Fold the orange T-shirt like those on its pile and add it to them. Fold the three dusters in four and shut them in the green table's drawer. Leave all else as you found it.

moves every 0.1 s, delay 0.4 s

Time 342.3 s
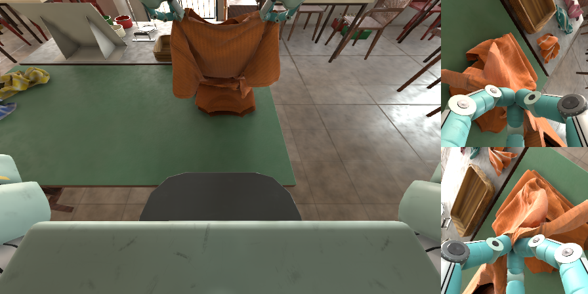C558 R536537387484572568505569428000t500490644i505505642m495504642e601506306 L467537386514572568504431572001t500509644i508497644m493497643e402511307 E500558

hold
hold
hold
hold
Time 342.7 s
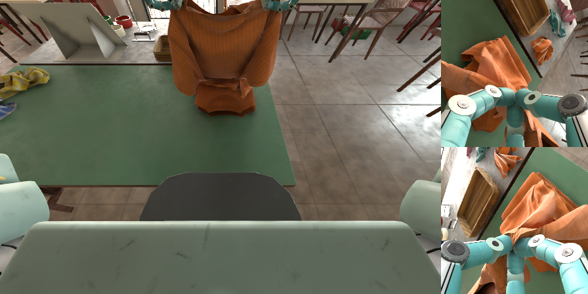C558 R536533387484571569504570429000t500490644i505505642m495504642e601504305 L467533386514571569502430571001t500509644i508497644m493497643e403509307 E500558

L500499498
hold
hold
hold
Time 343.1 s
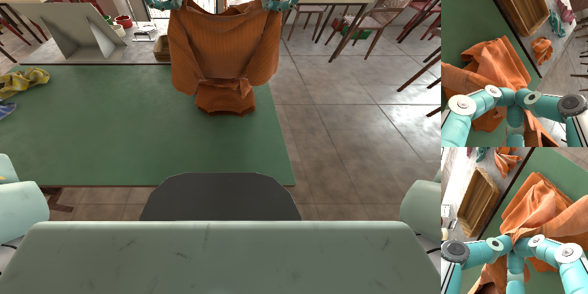C558 R535533387484571569504570429000t500490644i505505642m495504642e601504305 L467533386514571569502430571001t500509644i508497644m493497643e403509307 E500558

hold
hold
R500498499 L500498498
R500495499e497494501 L500495498e502497502
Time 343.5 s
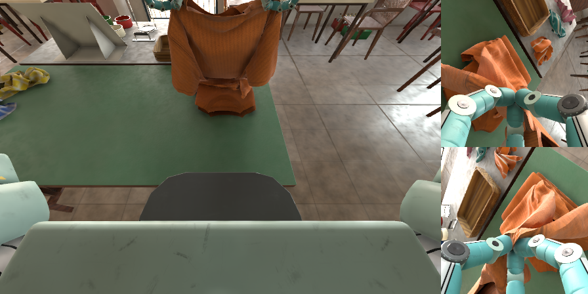C558 R535533387484571569504570429000t500490644i505505642m495504642e601504305 L467533386514571569502430571001t500509644i508497644m493497643e403509306 E500558

R500490498e497489501 L500490498e502492502
R500482498e498483501 L500483498e502485502
R500476498e498479502 L500476498e502479502
R500470498e497475502 L500470498e502475502
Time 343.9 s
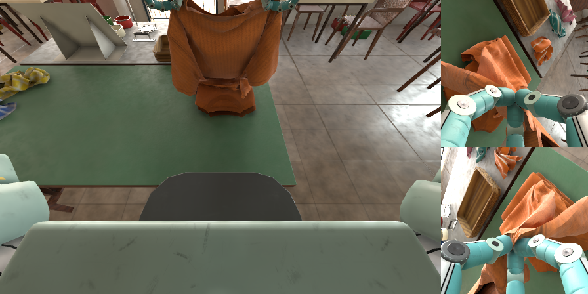C558 R536533387484571569504570429000t500490644i505505642m495504642e601504305 L467533386514571569502430571001t500509644i508497644m493497643e403509306 E500558

R500466499e496472502 L500466499e503472502
R500466498e496472502 L500467499e503472502
R500468499e497473502 L500469499e503473502
R500472498e498475503 L500472499e502475502
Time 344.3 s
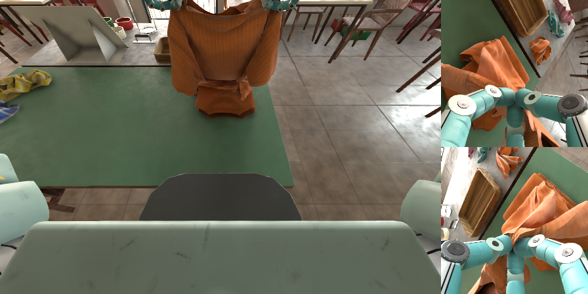C558 R536532387484571569504570429000t500490644i505505642m495504642e600503305 L467532386514571569502430571001t500509644i508497644m493497643e403509306 E500558

R500473499e498475503 L500472499e502475502
R500474498e498475503 L500473498e501475502
R500472499e498474503 L500472498e502474502
R500470498e498473503 L500470498e502474502
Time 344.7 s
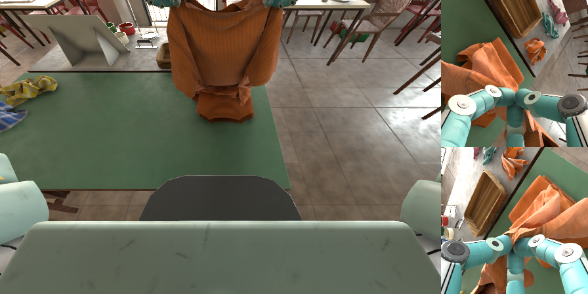C558 R536531387484571569504570429000t500490644i505505642m495504642e600503304 L467531386514571569502430571001t500509644i508497644m493497643e403508306 E500558

R500469498e498473503 L499469498e502473502
R500471498e498473503 L500470498e502474502
R500471498e498474503 L500471499e502474502
R500472499e498474503 L500472499e502474502
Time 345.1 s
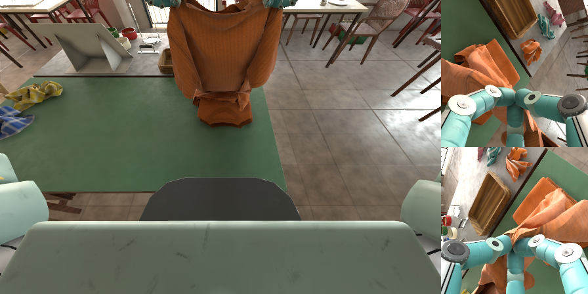C558 R535531387484571569504570429000t500490644i505505642m495504642e600503304 L467531386514571569502430571001t500509644i508497644m493497643e403508306 E500558

R500471499e498474503 L500472499e502474502
R500471499e498474503 L500471498e502474502
R500471498e498474503 L500471498e502474502
R500471498e498474503 L500471498e502474502
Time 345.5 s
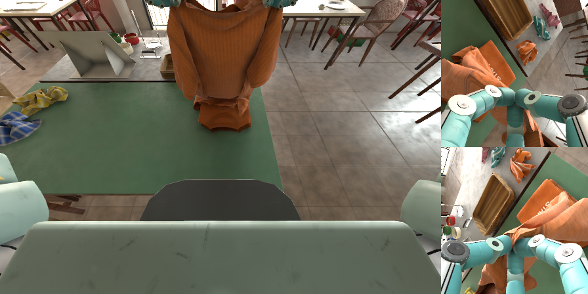C558 R535531387484571569504570429000t500490644i505505642m495504642e600503304 L467531386514571569502430571001t500509644i508497644m493497643e403508306 E500558

R500471498e498474503 L500471498e502474502
R500473498e498475503 L500473498e502475503
R500477498e499477503 L500476498e501478503
R500483498e499481504 L500482499e500482503
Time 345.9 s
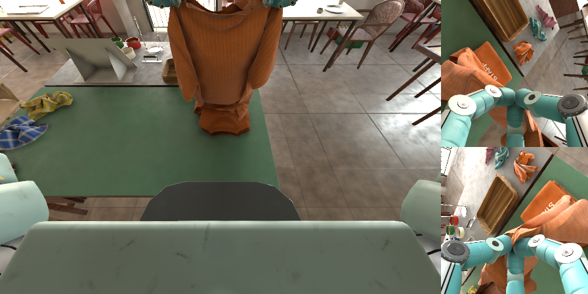C558 R535531387484571569504570429000t500490644i505505642m495504642e600503304 L467531386514571569502430571001t500509644i508497644m493497643e403508306 E500558

R500489498 L500489499
hold
hold
R500498499
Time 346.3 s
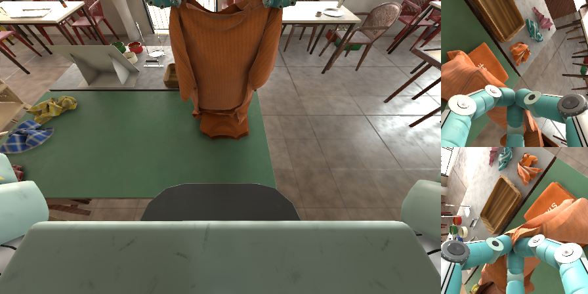C558 R535531387484571569504570429000t500490644i505505642m495504642e600503304 L467531386514571569502430571001t500509644i508497644m493497643e403508306 E500558

hold
hold
hold
hold
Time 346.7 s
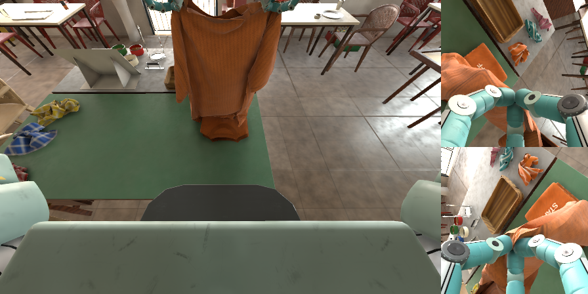C558 R535533387484571569504570429000t500490644i505505642m495504642e601504304 L467533386514571569502430571001t500509644i508497644m493497643e403509306 E500558

hold
hold
hold
hold
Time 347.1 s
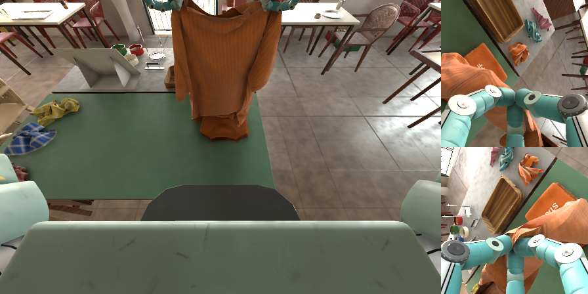C558 R535533387484571569504570429000t500490644i505505642m495504642e601503304 L467533386514571569502430571001t500509644i508497644m493497643e403509306 E500558

R500491496501500501500 L499491496501500499500
R500483494 L499483494
R501471490502501503500 L498471490502500497500
R501463487503501504500 L499463487503500496500
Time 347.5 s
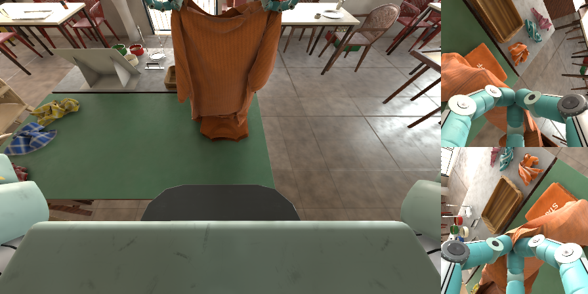C558 R535533387484571569504570429000t500490644i505505642m495504642e601503304 L467533386514571569502430571001t500509644i508497644m493497643e403509306 E500558

R501459483504501505500 L498459484503500495500
R501459481504500506500 L499459481503500494500
R501461479504500506500 L499460479503500494500
R501463478503500506500 L499463478503500494500
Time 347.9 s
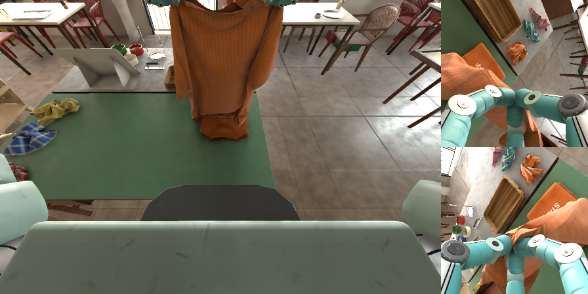C558 R535529386483570570503571430000t500490644i505505642m495504642e601502303 L467529385515570570501429570001t500509644i508497644m493497643e402508305 E500558

R500466477503500505500 L499465477504500494500
R500468475503500505500 L499468476504500495500
R500471473503499506500 L499470473503501495500
R500472471502498506500 L499473471502502494500
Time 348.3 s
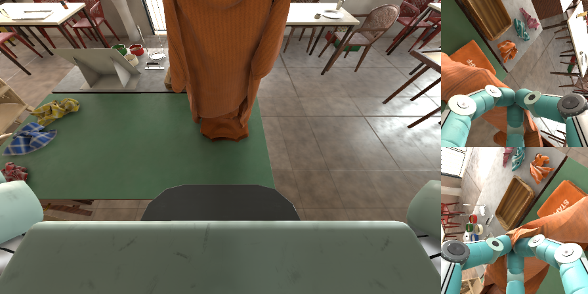C558 R536516381480566573498574433000t500490644i505505642m495504642e603498299 L467516380519566572497427568001t500509644i508497644m493497643e401503301 E500558

R501475468501498506500 L499474468501502494500
R501475466501498506500 L500476466501502494500
R501478463501498506500 L500477463501502494500
R500480461501497505500 L499480461500503495500
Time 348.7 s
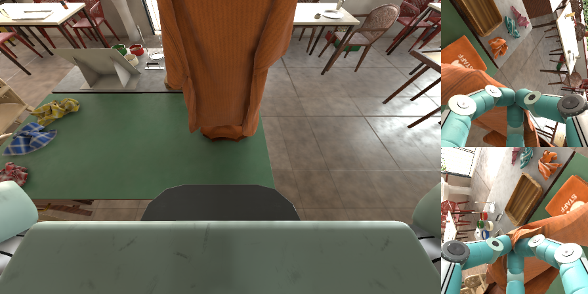C558 R536506374476562575493576435000t500490644i505505642m495504642e605495294 L467506373523562575492424565001t500509644i508497644m493497643e398500297 E500558

R500484465500498504500 L499484465500502495500
R500488471500498504500 L500488471500502496500
R500493482 L500493482
hold
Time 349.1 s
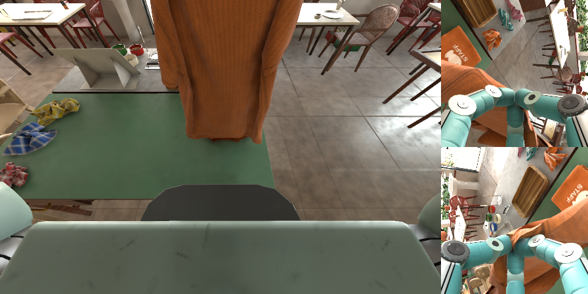C558 R536498363470559575490576436000t500490644i505505642m495504642e609494289 L467498363529559575489424564001t500509644i508497644m493497643e395498292 E500558

R500498496 L500498497
hold
hold
hold
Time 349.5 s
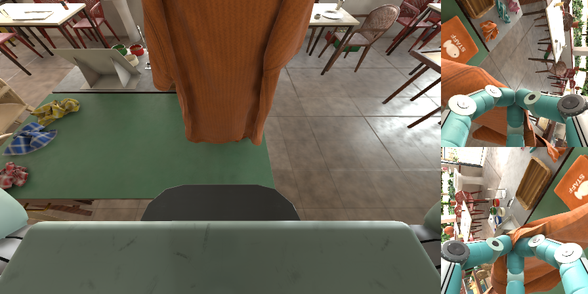C558 R536494354465557574488576436000t500490644i505505642m495504642e613494286 L467494353533557575486425564001t500509644i508497644m493497643e392497289 E500558

hold
L500498497
R500498497 L500498497
hold
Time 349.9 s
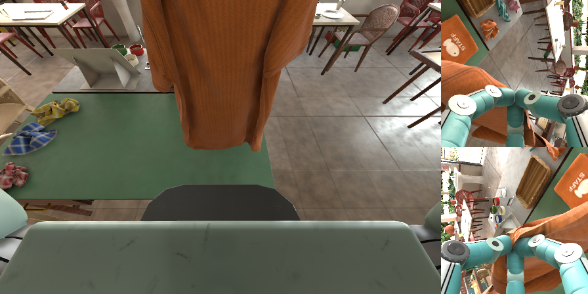C558 R536494353465557574487575436000t500490644i505505642m495504642e613493285 L467494353534558574486425564001t500509644i508497644m493497643e392497288 E500558

hold
hold
hold
hold
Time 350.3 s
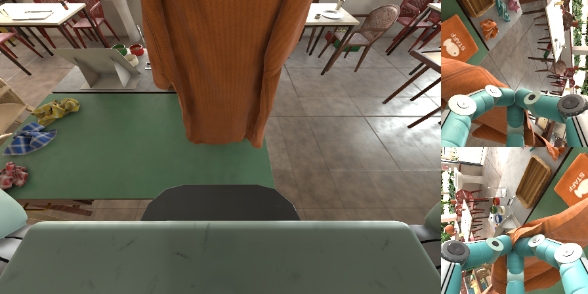C558 R536494353465557574487576436000t500490644i505505642m495504642e613493285 L467494353534558575486425564001t500509644i508497644m493497643e392497288 E500558

hold
hold
hold
hold
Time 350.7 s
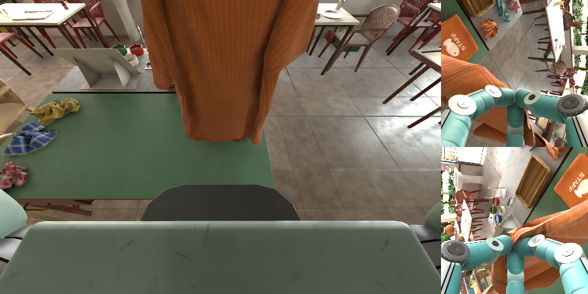C558 R536494353465557574487576436000t500490644i505505642m495504642e613493285 L467494352534558575486425564001t500509644i508497644m493497643e392497288 E500558

hold
hold
hold
hold
